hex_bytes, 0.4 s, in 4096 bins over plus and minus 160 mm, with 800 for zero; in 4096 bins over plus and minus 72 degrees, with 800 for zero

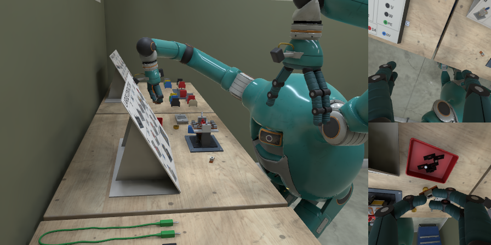R -100 312 1197, 19 96 20, -40 -11 91, 6, tips 0 -14 130, 12 13 131, -12 5 130. L 246 168 618, 0 100 0, -43 0 90, 126, tips 0 75 145, 12 -74 147, -12 -74 147. Base. Camera 443, 1 32 95, 100 -3 0

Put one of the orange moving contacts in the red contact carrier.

58B4187D975583E60AFFF800800800800800800800800800800800800800800800000800800800800800800800800800800800800
